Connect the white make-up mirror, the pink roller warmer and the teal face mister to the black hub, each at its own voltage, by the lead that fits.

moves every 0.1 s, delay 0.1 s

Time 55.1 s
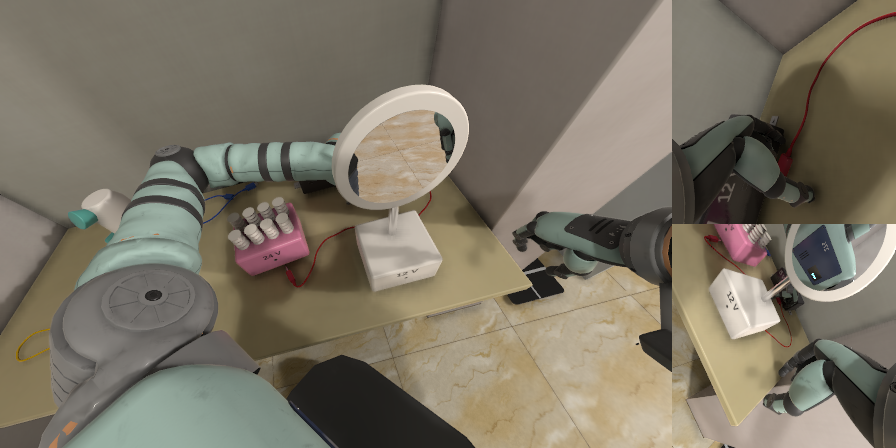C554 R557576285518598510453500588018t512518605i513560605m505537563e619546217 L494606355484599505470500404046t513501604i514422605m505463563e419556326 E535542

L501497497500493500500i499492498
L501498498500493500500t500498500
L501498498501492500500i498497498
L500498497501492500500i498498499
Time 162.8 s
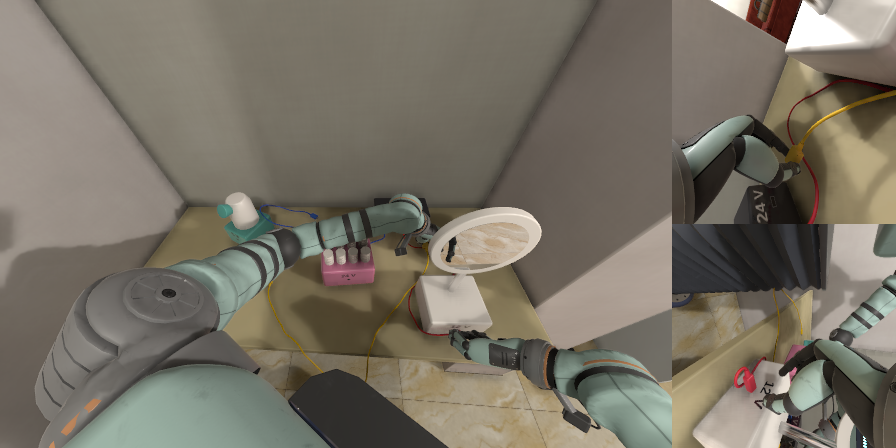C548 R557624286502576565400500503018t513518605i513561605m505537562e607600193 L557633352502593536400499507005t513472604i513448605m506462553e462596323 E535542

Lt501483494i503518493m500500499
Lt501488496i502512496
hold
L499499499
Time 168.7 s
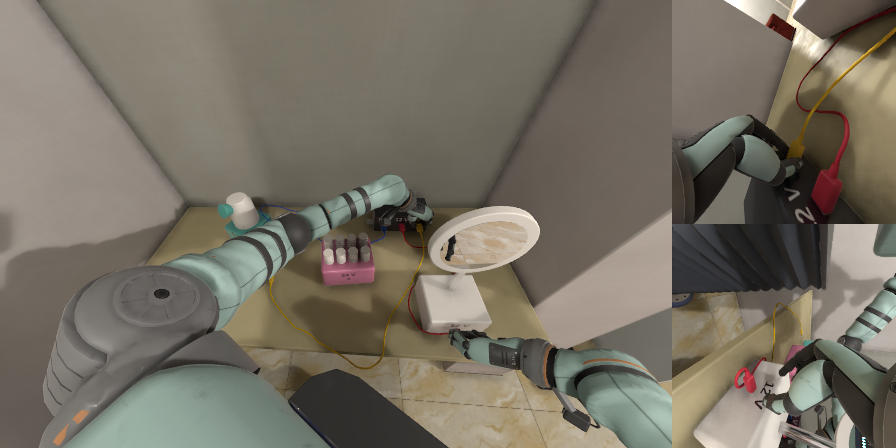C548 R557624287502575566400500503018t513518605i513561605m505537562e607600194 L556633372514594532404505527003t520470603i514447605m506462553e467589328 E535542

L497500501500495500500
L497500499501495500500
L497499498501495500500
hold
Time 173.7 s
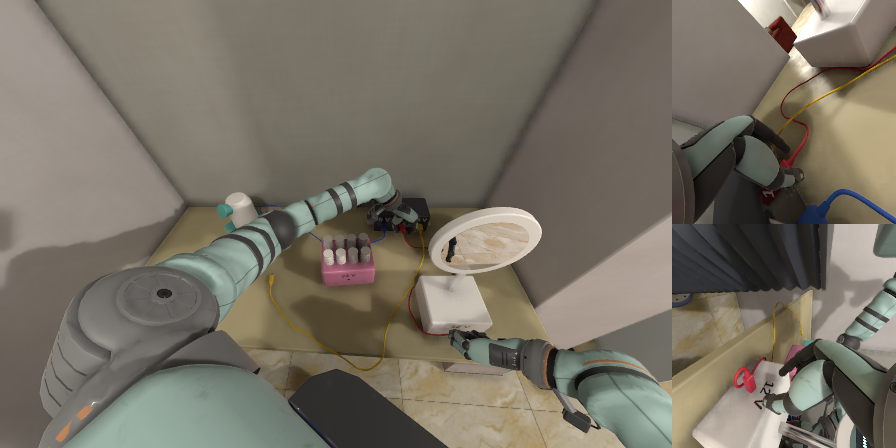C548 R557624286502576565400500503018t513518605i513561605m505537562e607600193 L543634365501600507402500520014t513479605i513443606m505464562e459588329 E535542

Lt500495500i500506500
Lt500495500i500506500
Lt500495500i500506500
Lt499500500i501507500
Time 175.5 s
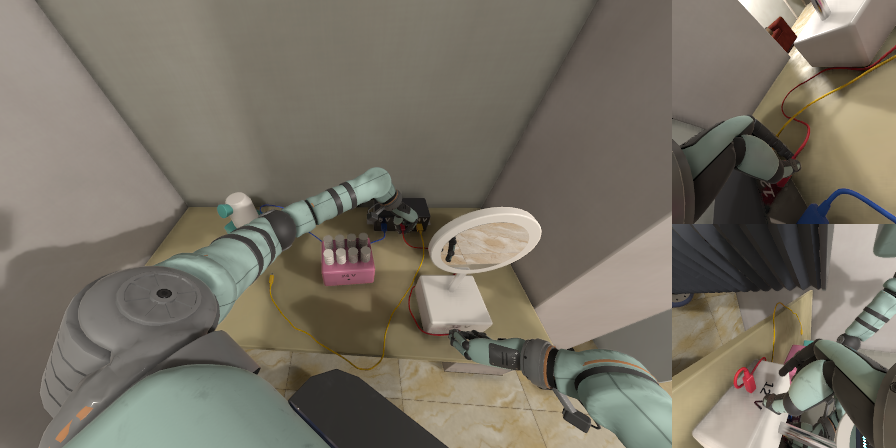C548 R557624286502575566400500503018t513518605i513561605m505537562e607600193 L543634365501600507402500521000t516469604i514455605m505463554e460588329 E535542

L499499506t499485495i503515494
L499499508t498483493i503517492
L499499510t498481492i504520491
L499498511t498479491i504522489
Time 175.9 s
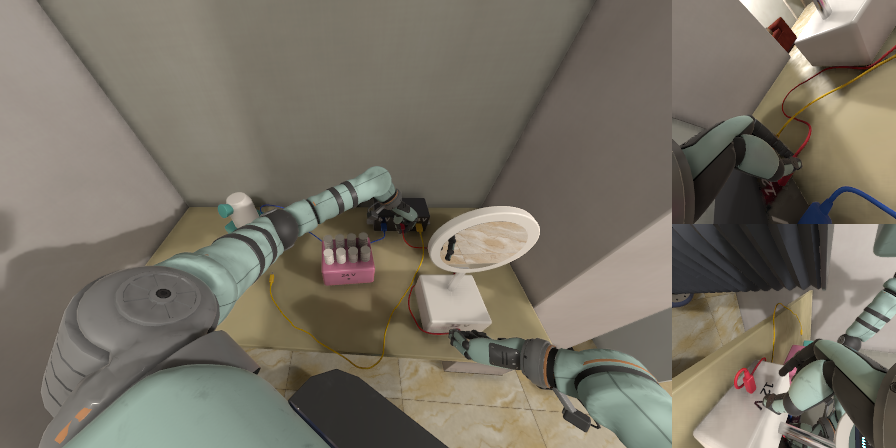C548 R557624287502575566400500503018t513518605i513561605m505537562e607600194 L543634367501600506402500521000t519469604i515455606m505462553e461587330 E535542

L498498511
hold
hold
hold
L499498509
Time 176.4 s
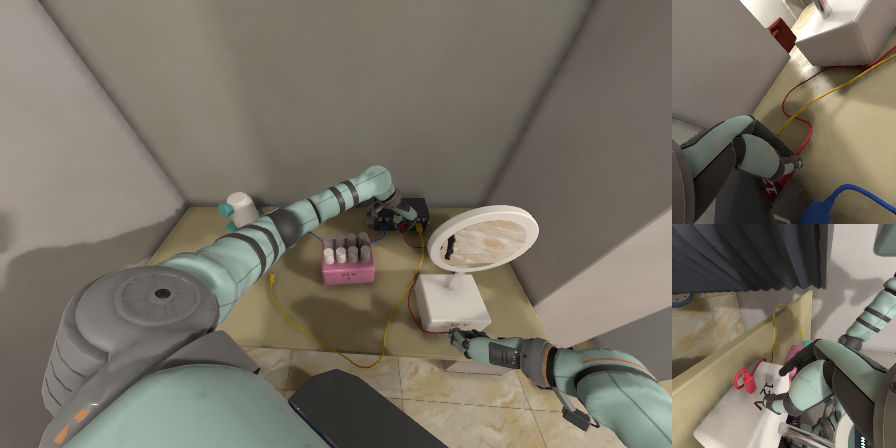C548 R557624287502575566400500503018t513518605i513561605m505537562e607600195 L543634368501600506402500521000t519468604i515455606m505462553e462587331 E535542

L498498506
L498498503
L498498500
L498498499
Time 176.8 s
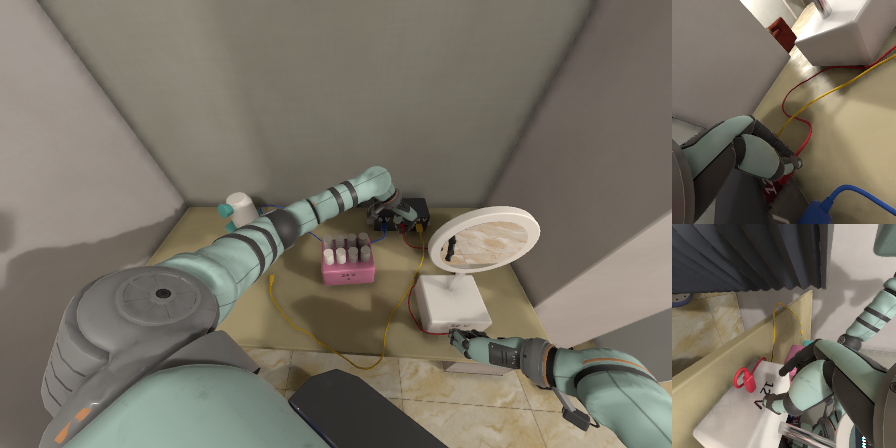C548 R557624287502576566400500503018t513518605i513561605m505537562e607600194 L543634366501600507402500521000t518468604i515455606m505462553e460588329 E535542

hold
hold
L499498500500500500500
Lt498487495i502513494m500500502
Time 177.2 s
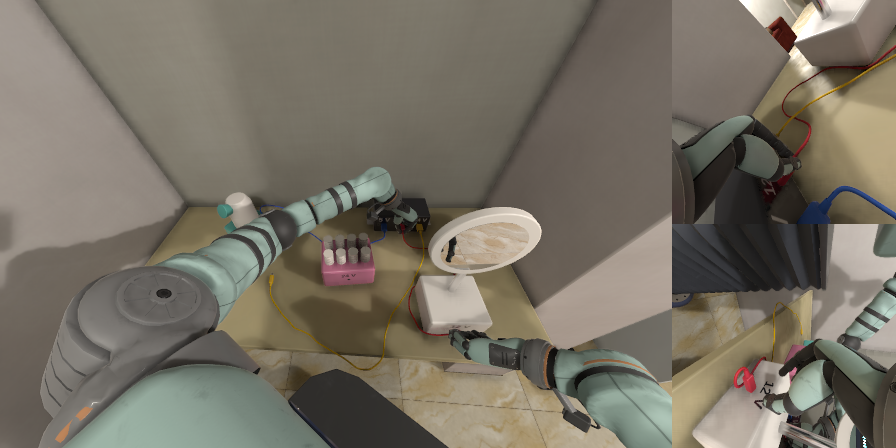C548 R557624286502576566400500503018t513518605i513561605m505537562e607600193 L543634365501600507402500521000t517468604i514455606m505462553e460588329 E535542

Lt497502499i500497499m500500505
L499498500t496512500i499486500m500501508
Lt496514500i499484500m500501507
Lt495515500
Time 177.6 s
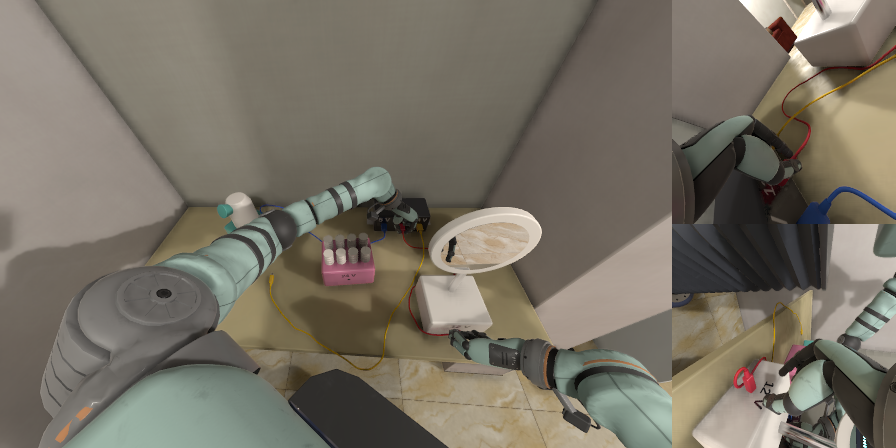C548 R557624286502576565400500503018t513518605i513561605m505537562e607600193 L543634365501600507402500521008t516475604i513444605m505463560e460588329 E535542

L499496499t495513500i499495500
L499493498t498504500
L502487497500499500500t501499501
L506482497500497500500
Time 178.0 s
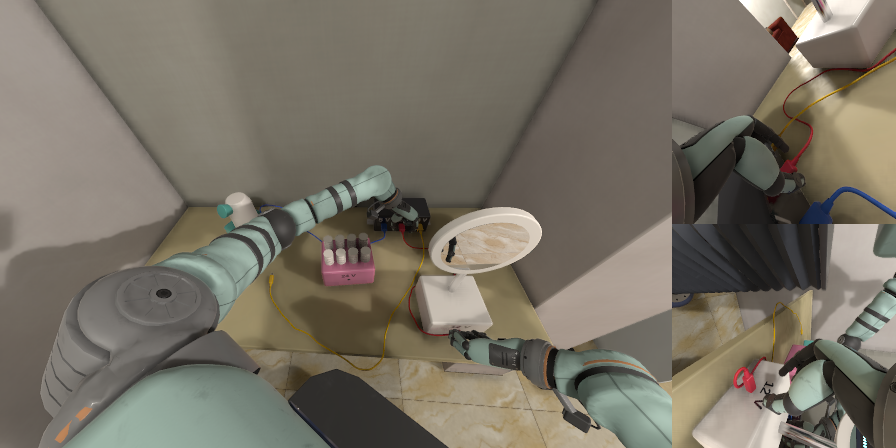C548 R557624286502576565400500503018t513518605i513561605m505537562e607600193 L543631365501600507402500520021t512485604i513439605m505463562e459587329 E535542

L514482500500493499500t501497500
L520485502500491499500
L517489501500492500500
L511492501500494500500
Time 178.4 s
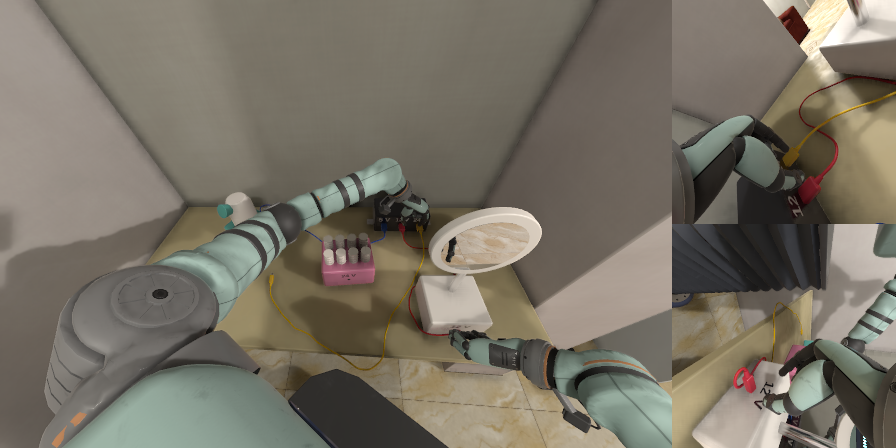C548 R557624286502576565400500503018t513518605i513561605m505537562e607600193 L550625366500600507400500509018t513482604i513439605m505463562e464584330 E535542

hold
hold
hold
hold
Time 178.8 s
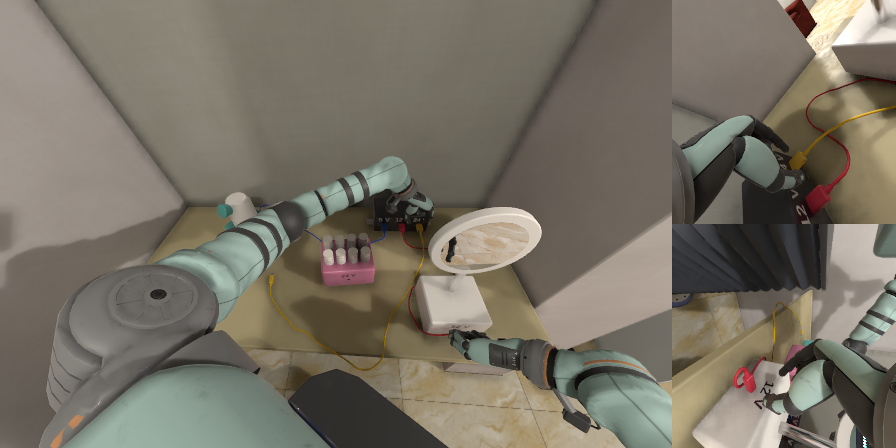C548 R557624286502576565400500503018t513518605i513561605m505537562e607600193 L551624366501600507400500506018t513482604i513439605m505463562e465583330 E535542

L504501497501502500500t500498500i500502500
L509504495502504500500t500496499i501506499
L510510494503506500500t500499500i500502500
L510516493503506500500t500494499i500506499
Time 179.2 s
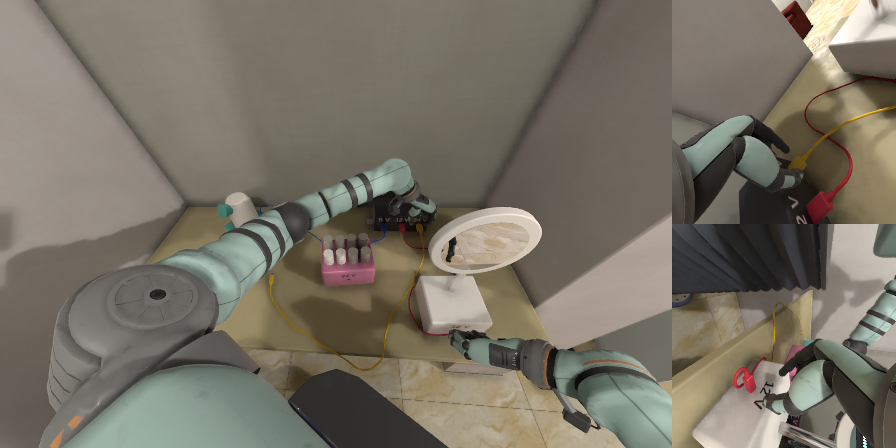C548 R557624286502576565400500503018t513518605i513561605m505537562e607600193 L555627364501600509401500512014t513479604i513443605m505463562e468584329 E535542

L506515496t500501500i500499500
L501512498i500498500
L499508499t500503501
L499503499
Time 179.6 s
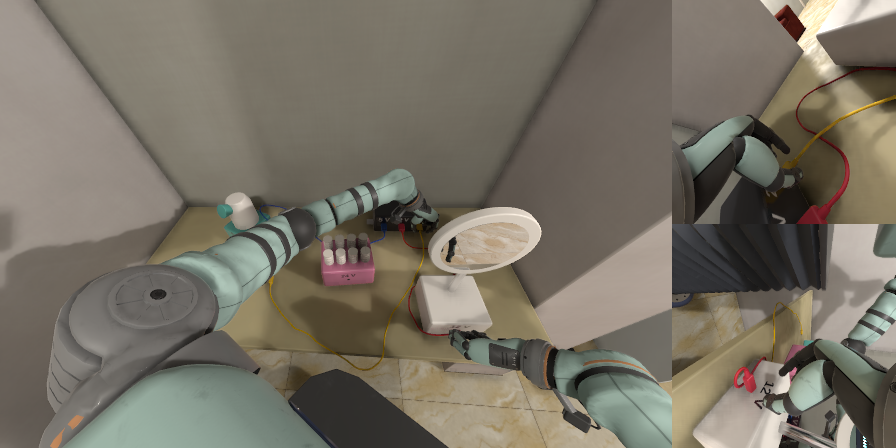C548 R557624286502576565400500503018t513518605i513561605m505537562e607600193 L556633364501599510401500515015t513480604i513442605m505463562e471586327 E535542

hold
L499499499
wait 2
Lt500496500i500502500
Lt500494500i500504500
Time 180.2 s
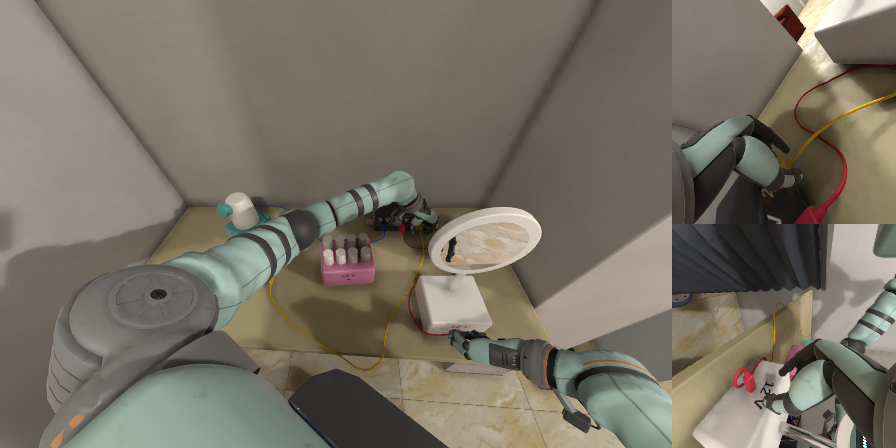C548 R557624286502576565400500503018t513518605i513561605m505537562e607600193 L556634364501599510401500514015t513480605i513442605m505463562e471586327 E535542

Lt500494500
Lt500495500i500504500
Lt500495500i500504500
Lt500495500i500504500
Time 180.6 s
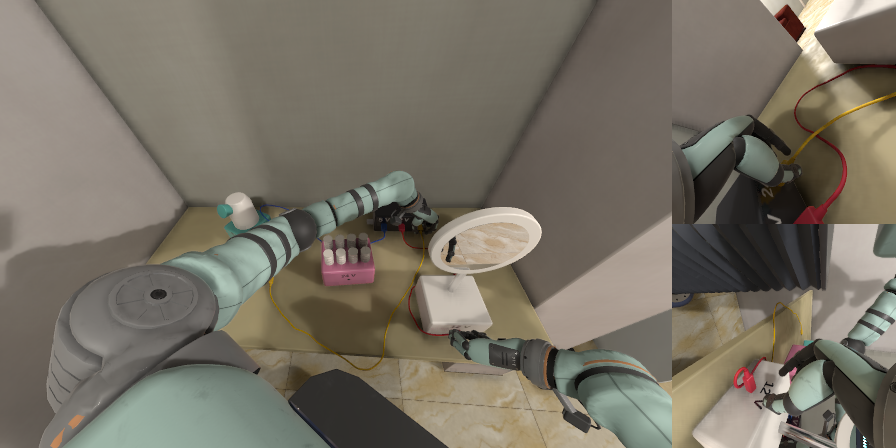C548 R557624286502576565400500503018t513518605i513561605m505537562e607600193 L556634364501599510401500514007t513474605i513446605m505463562e471586327 E535542

Lt499500499i500504500
Li500504500
Li500504500
Li501505500
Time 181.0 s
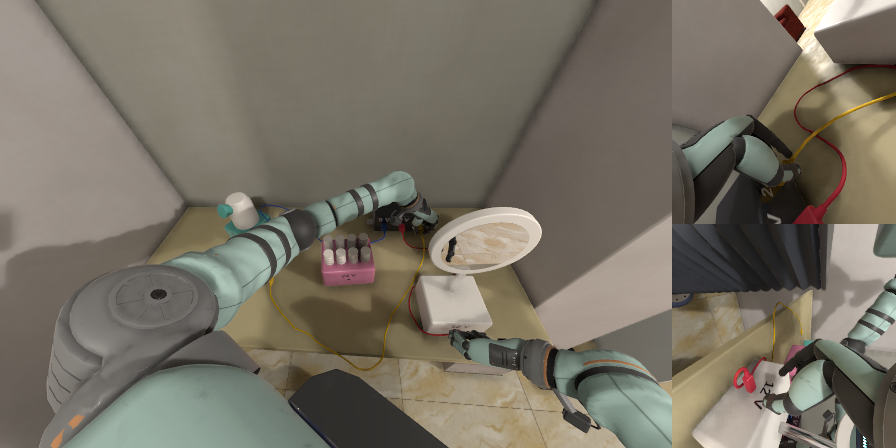C548 R557624286502576565400500503018t513518605i513561605m505537562e607600193 L556634364501599510401500514005t513474604i513451605m505463562e471586327 E535542

Lt500501500i501505500
Li501505500
Lt500495499i500504498
Lt501489497i501507496m500500498
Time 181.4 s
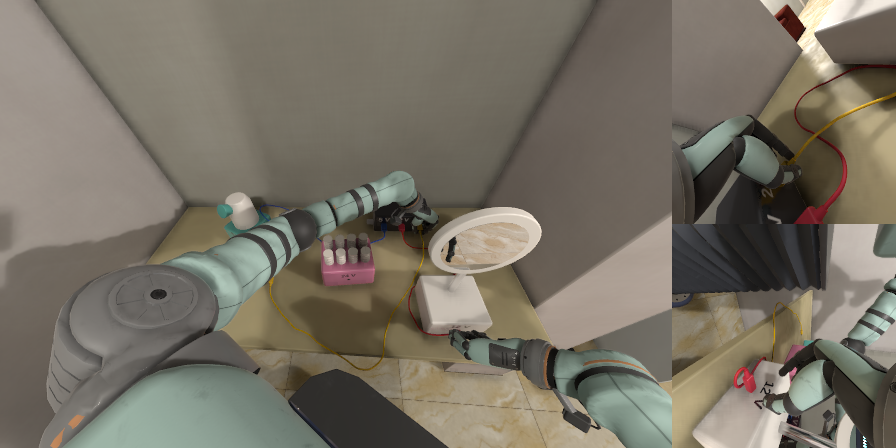C548 R557624286502576566400500503018t513518605i513561605m505537562e607600193 L556634364501599510401500514003t513475604i514455606m505463562e471586327 E535542

Li501508496m500500497
Lt500491498i501508497
Lm500500497
hold
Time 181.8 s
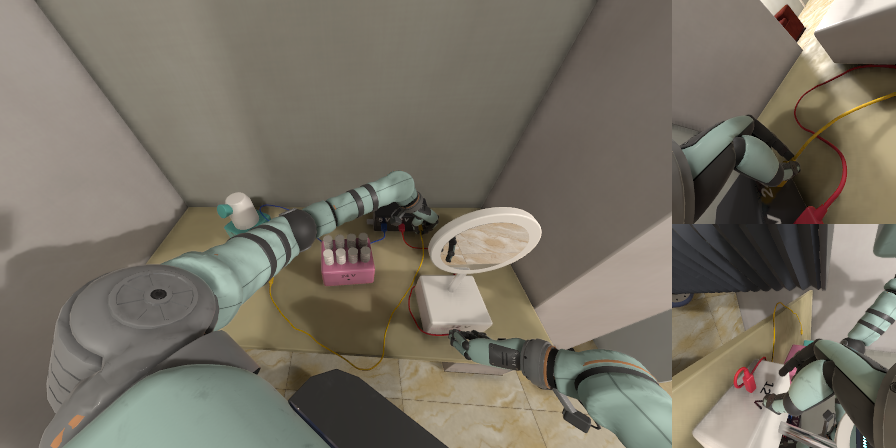C548 R557624286502576565400500503018t513518605i513561605m505537562e607600193 L556634364501599510401500514000t514471604i514456605m505463559e471586327 E535542

Lm500500497
hold
L499499500
L499499501m500500498
L499498502
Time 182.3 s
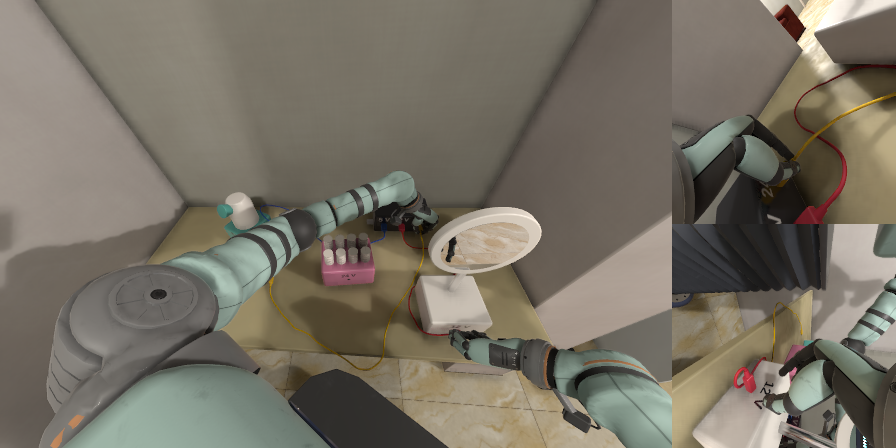C548 R557624286502576566400500503018t513518605i513561605m505537562e607600193 L556634364501599510401500514000t514471604i514456605m506463556e471586327 E535542

L499498504t500490497i502511496m500500498
L499499506t500488496i503513495m500499498
L499499507t499485495i503515494
L499499508t498483494i500517492
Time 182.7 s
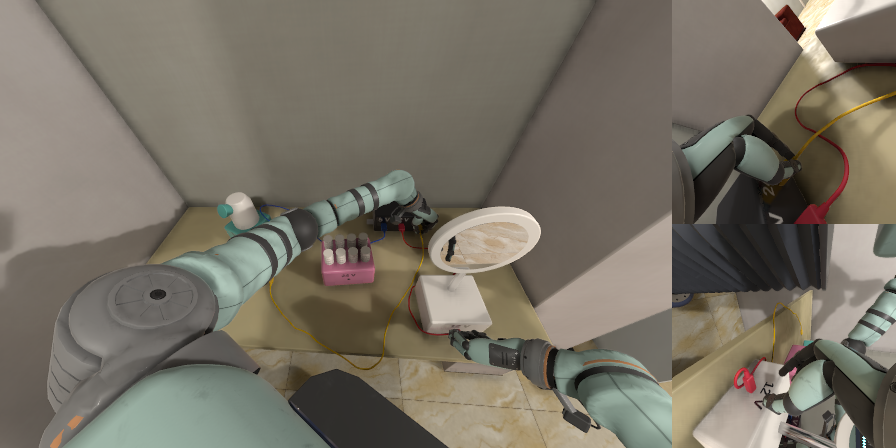C548 R557624287502575566400500503018t513518605i513561605m505537562e607600194 L557634366501599510401500514000t518470604i519456605m506463553e473586328 E535542

L499499508t497481492i499520490
L499499510t497481492i502522489
Lt497481492
L498499510
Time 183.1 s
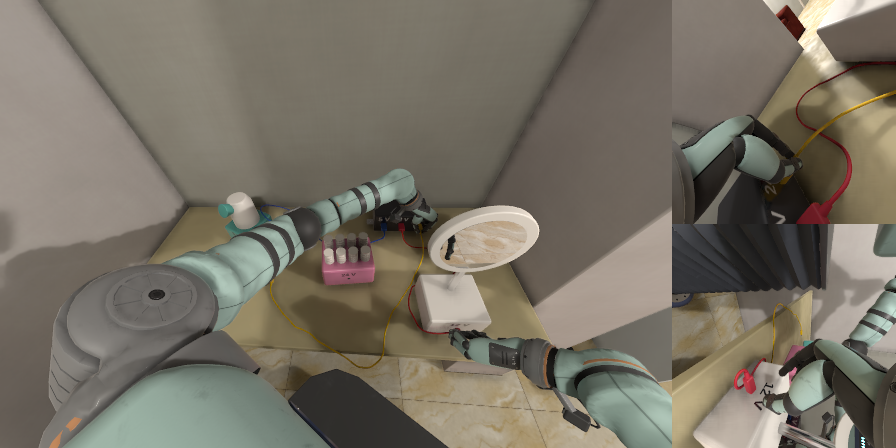C547 R557624287502575566400500503018t513518605i513561605m505537562e607600195 L557634367501600510401500515000t519470604i515456606m506462553e474585329 E535542

hold
hold
L498499507
L498499503
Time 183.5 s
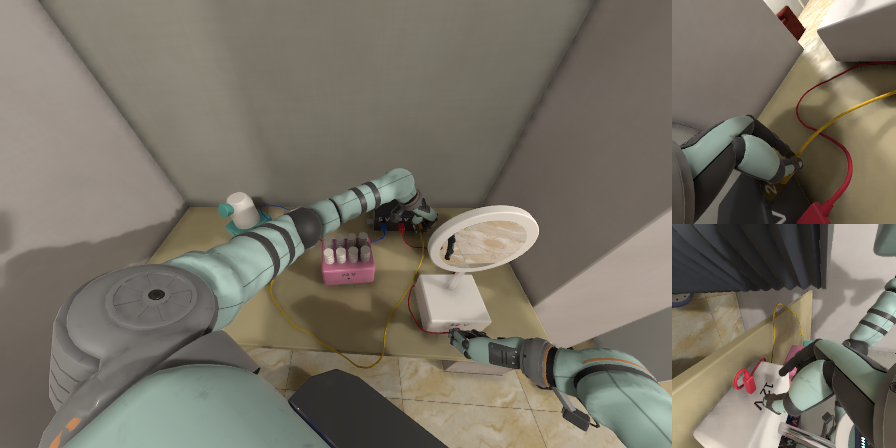C548 R557624287502575566400500503018t513518605i513561605m505537562e607600195 L557634367501600510401500515000t519470604i516456606m506462553e474585329 E535542

L498499501
L498499499
L498498499
hold
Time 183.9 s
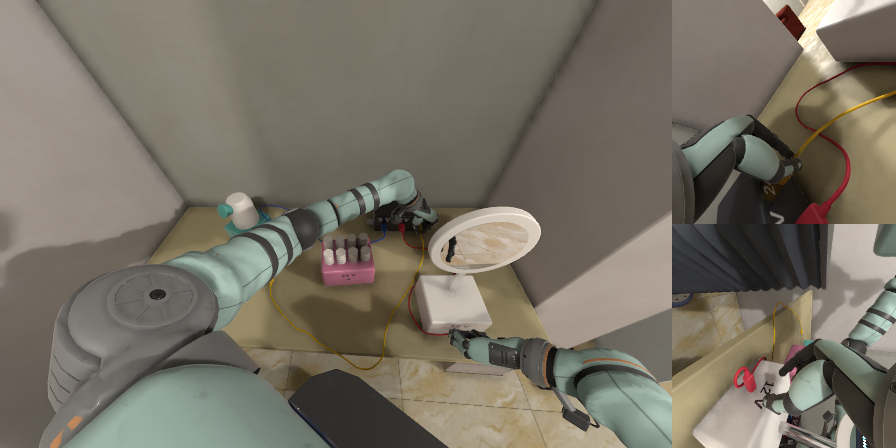C548 R557624287502576565400500503018t513518605i513561605m505537562e607600193 L557634365501599510401500515000t517469604i515456606m506462553e472586328 E535542

hold
Lt498483493i502519491
Lt497494498i500505497m500501504
Lt497508500i499489500m500502507
L499499500t497513501i498484500m500500505
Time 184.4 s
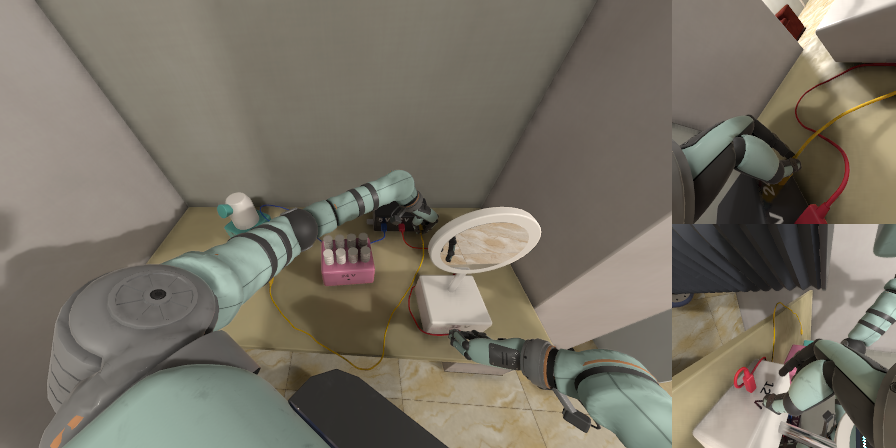C548 R557624286502576566400500503018t513518605i513561605m505537562e607600193 L557634365501599510401500514000t516470604i515455605m506463555e472586327 E535542

Lt496514501i498483500m500500505
L498498500t496513501i499490500m500500502
L498495499t498505500i499497500m500500502
L499493498t499500500m500500502
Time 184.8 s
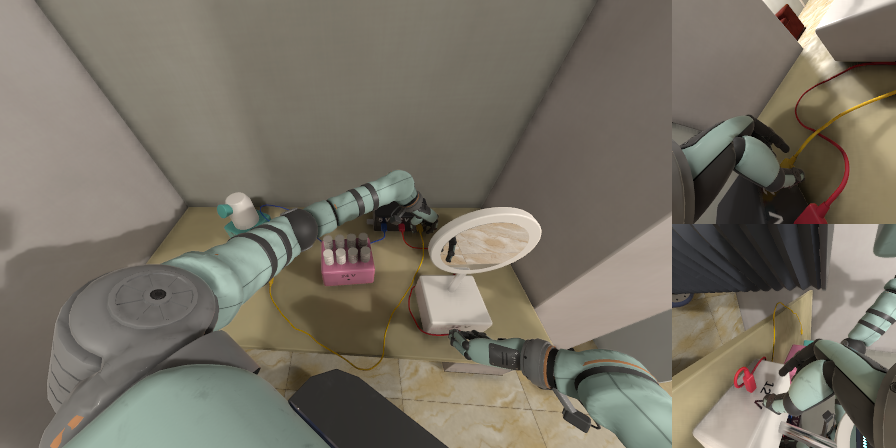C548 R557624286502576565400500503018t513518605i513561605m505537562e607600193 L556634365501599510401500514020t512484605i513438605m506464561e471586327 E535542

L503488497t500498500i500501500
L507485497500499500500
L515487500500496500500
L521491502500494500500
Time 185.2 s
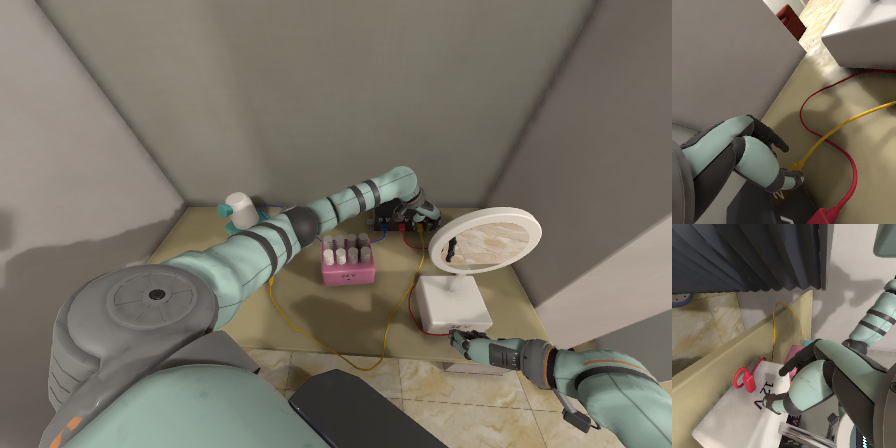C548 R557624286502576565400500503018t513518605i513561605m505537562e607600193 L559629364501599510401500513019t512482605i513439605m506464562e474583328 E535542

L519494502500495500500
L512496501
L505497500501499499500
hold
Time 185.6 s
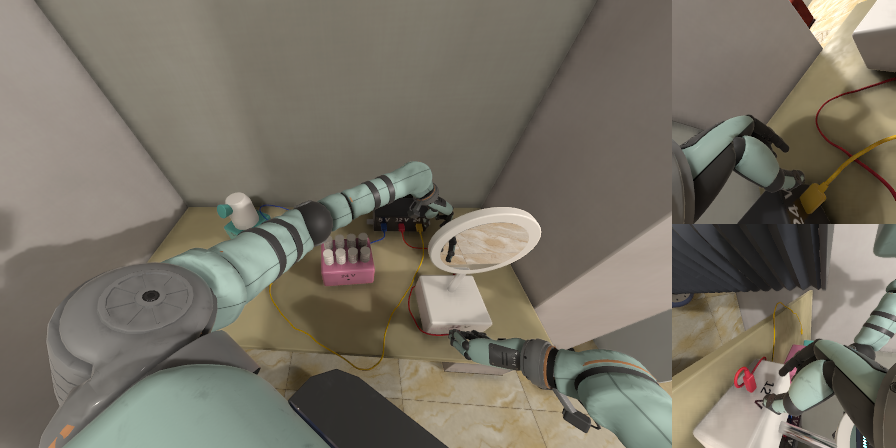C548 R557624286502576565400500503018t513518605i513561605m505537562e606600193 L566628365500600510400499507019t512482605i513439605m506464562e480581327 E535542

hold
L498498499500500500500
Rt500502500i500498500
R499498499t500507499i500494499 L499495498
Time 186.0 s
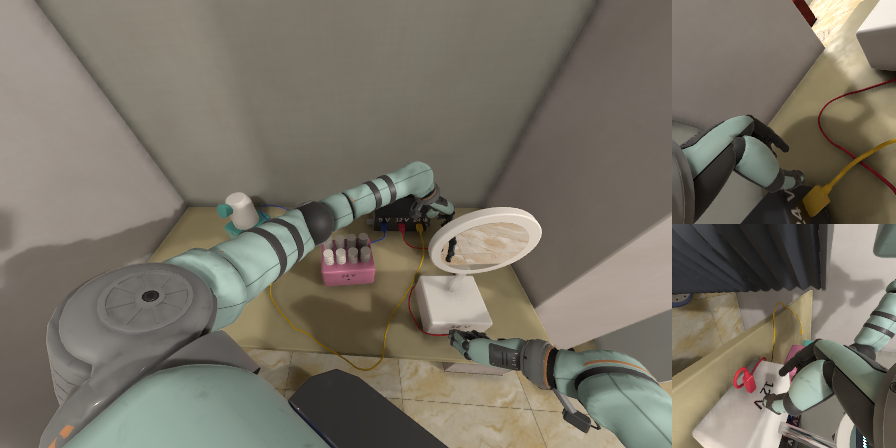C548 R557624286502576565400500503018t513518605i513561605m505537562e607600193 L566627365501599511400500507019t512482605i513439605m506464562e481581327 E535542

R498497498500501500500t500502500i500498500 L499491497
R497495496500503500500t500507499i501494499 L499486495
R495493495500504500500t500498500i500501500 L499479492
R495492494500504500500 L499472486501504500500
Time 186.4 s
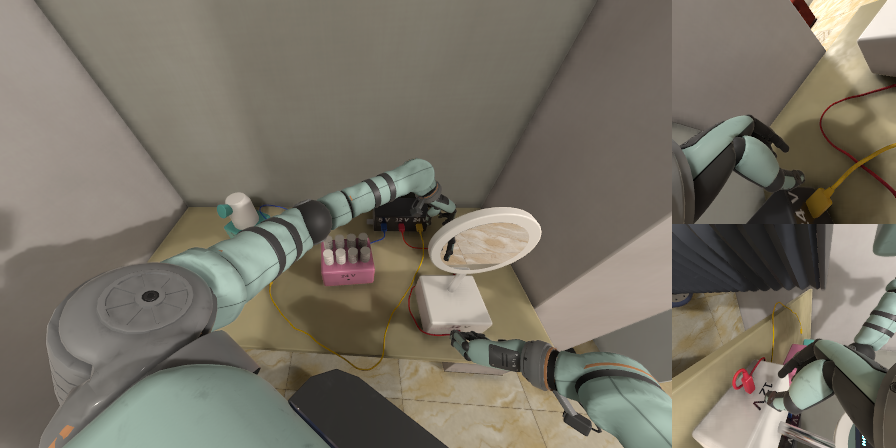C548 R556623285504576565400500506010t513523604i513556605m506537562e606600192 L566623364501599511400500507019t512482605i513439605m506464562e478580328 E535542

R494491493499505500500i499503501 L500468479501509500500
R494491493499506500500 L502469473502513499500
R494492493500506500500 L504471470502516499500
R495492494500505500500 L504472470502517500500
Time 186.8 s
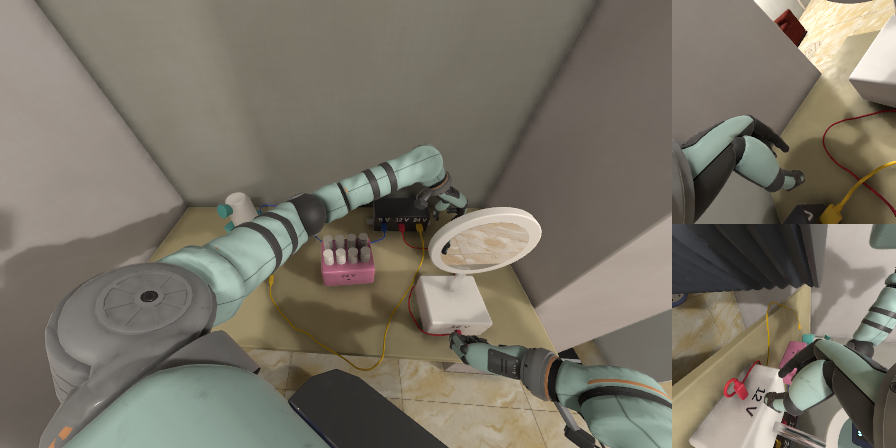C548 R554620282509576564401500515015t513520604i513559606m506537562e605601190 L567610354503599513402500522019t512482605i513439605m506464562e477577330 E535542

R496493495500504500500 L504474472502516499500
R497495497 L502481479502512499500
R498496498500501500500 L501487486501508500500
R498497499500501500500 L500492493
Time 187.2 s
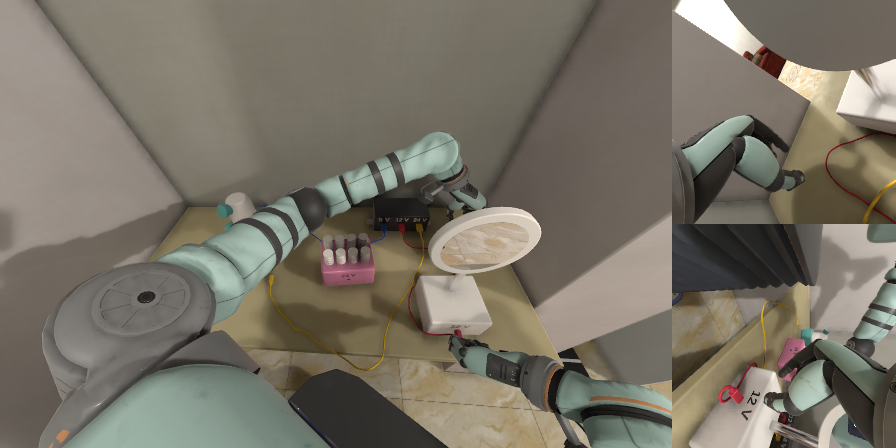C548 R553618281512576563402500519015t513520604i512559606m506537562e605602190 L569601344507598516409500541019t512482605i513439605m506464562e478574331 E535542

hold
R499499499
hold
B500501501
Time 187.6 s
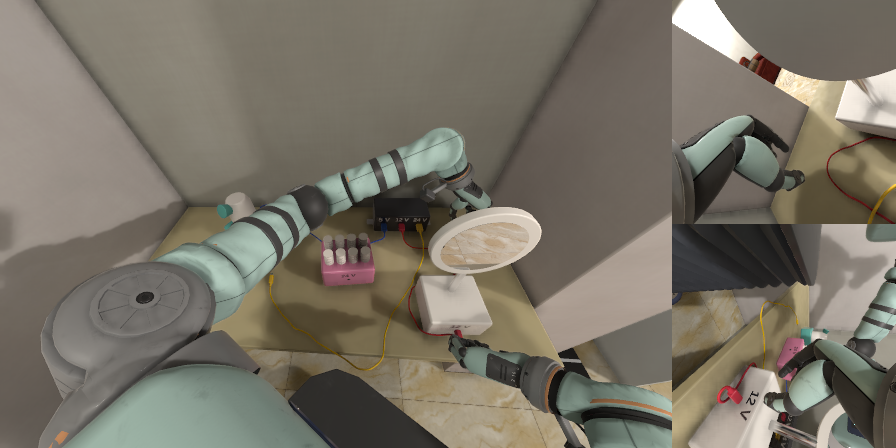C548 R553618281513576563402500520015t513520604i512559606m506537562e605602189 L569600343507599516410500543019t512482605i513439605m506464562e478574331 E535542

B498505509
B495512525
B493519541
L494498501 B490526553
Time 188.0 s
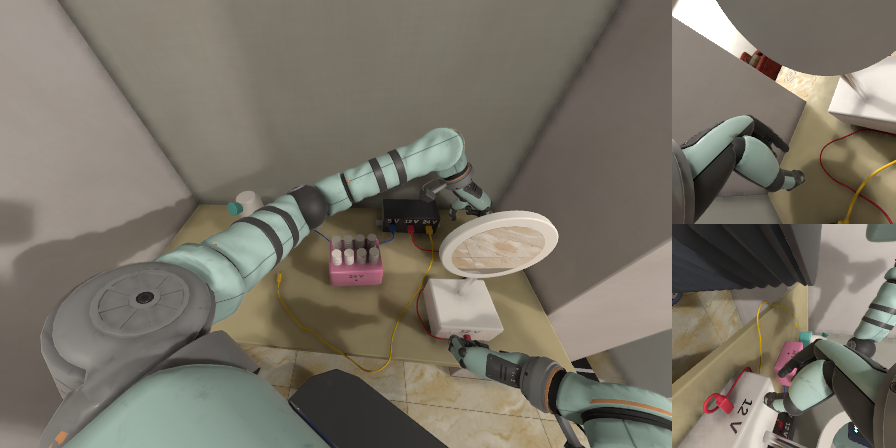C548 R552618281512576564402499520015t513520604i512559606m506537562e603602191 L568600343507599516410499543019t512482605i513439605m506464562e476574332 E535542

B488530561
B487531564
B488530562
B490526554
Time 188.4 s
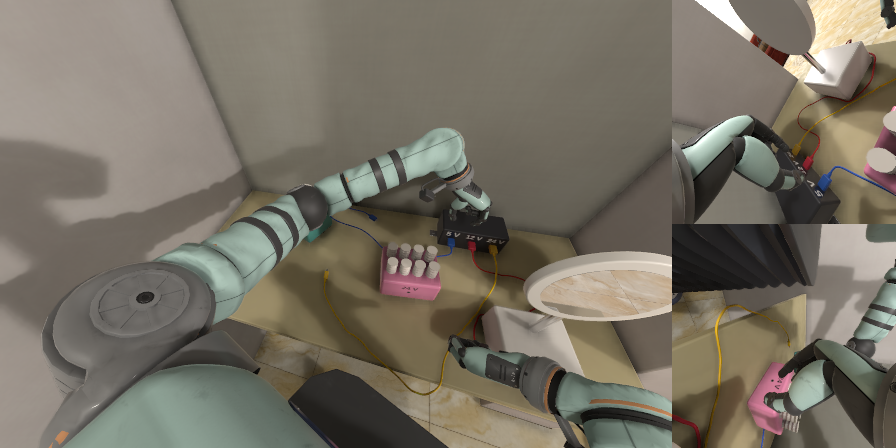C548 R553618280513576563402500520015t513520604i512559606m506537562e606602189 L570600343507599515410500543019t512482605i513439605m506464562e479574330 E535542

B492520541
B495512525
B498504509
hold
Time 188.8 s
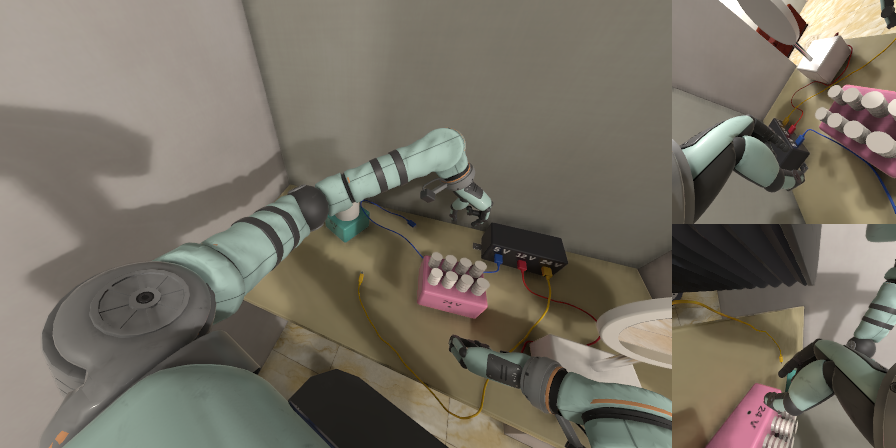C548 R554618280513576563402500520015t513520604i512559606m506537562e607602189 L570600343508599515410500543019t512482605i513439605m506464562e480574330 E535542

hold
hold
hold
R491499504
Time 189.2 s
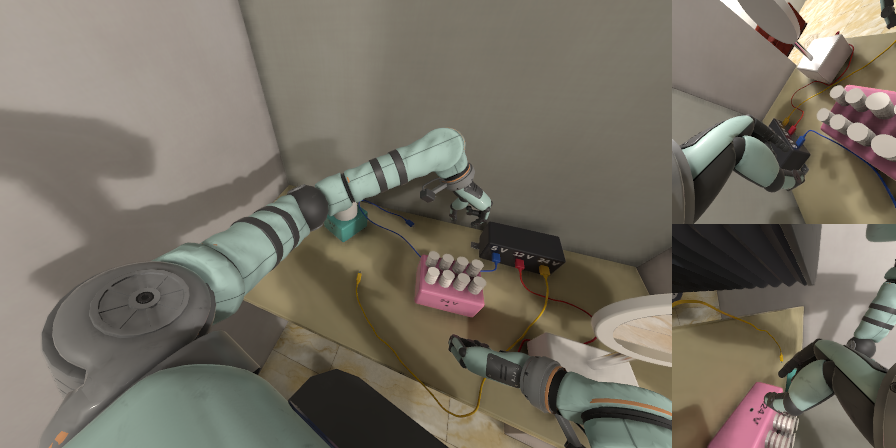C548 R553618281513576563402500520015t513520604i512559606m506537562e605602190 L569600343507599516410500543019t512482605i513439605m506464562e478574331 E535542

R485499508
R477500514500501500500
R468501520500502500500
R462501523e472520539
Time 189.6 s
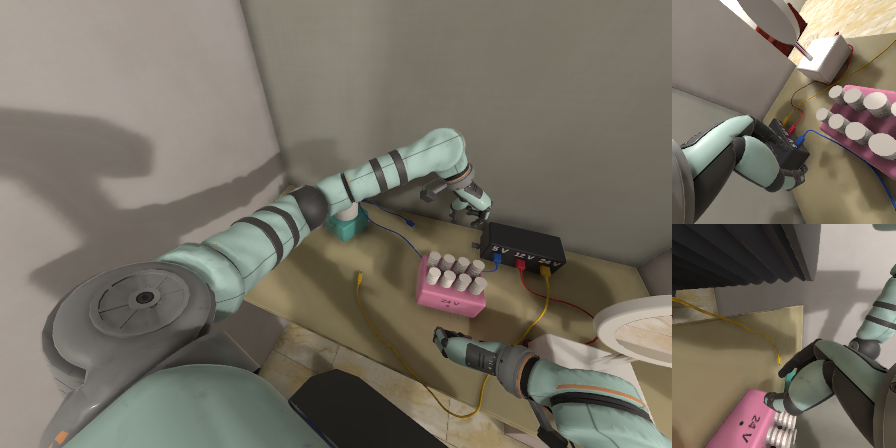C548 R543619287514576563402500522015t513520604i512559606m506537562e599607200 L569600343507599516410500543019t512482605i513439605m506464562e478574331 E535542

R459500524500501500500e468518539
R458500525500502500500e467514539
R459501525e467510537
R461503526500501500500e467506534
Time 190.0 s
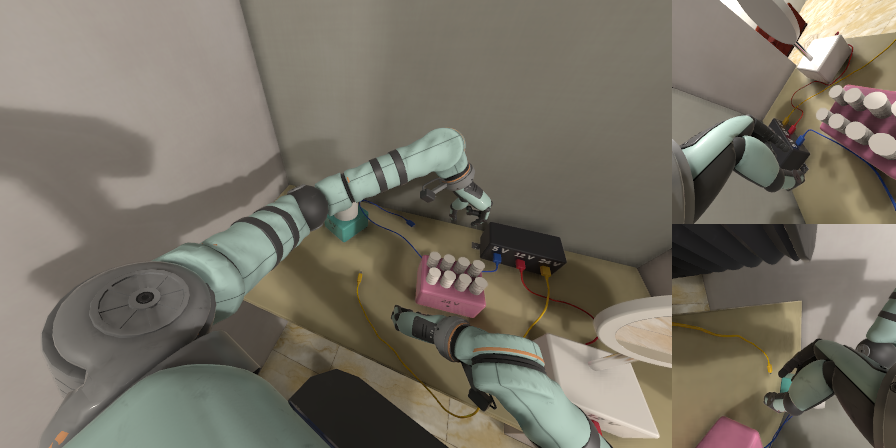C548 R525620298515577562403500524015t513520604i512559606m506537562e584614217 L569600343507599516410500543019t512482605i513439605m506464562e478574331 E535542

R464505529500501500500e475498536
R470508534500501500500e491485540
R477512537e496480539
R482513538e489485531
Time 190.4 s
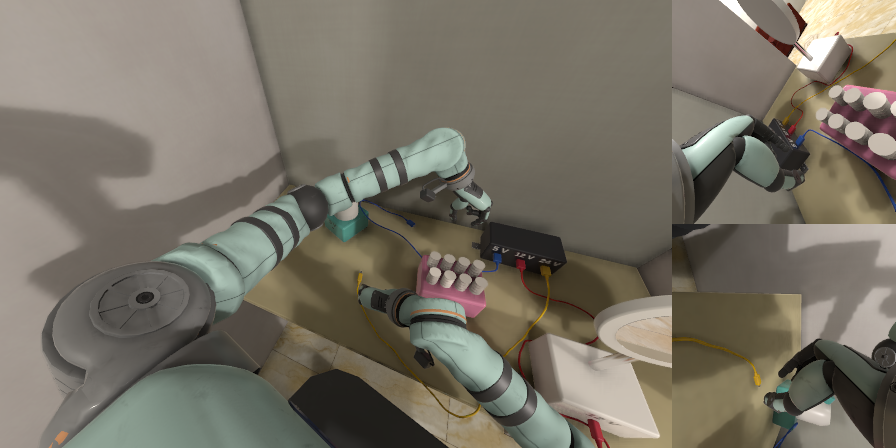C548 R512624313517577562403501525015t513520604i512559606m506537562e577610234 L570600343507599516410500543019t512482605i513439605m506464562e478574331 E535542

R485513536
R488510528501501500500
R492507520
R496504512
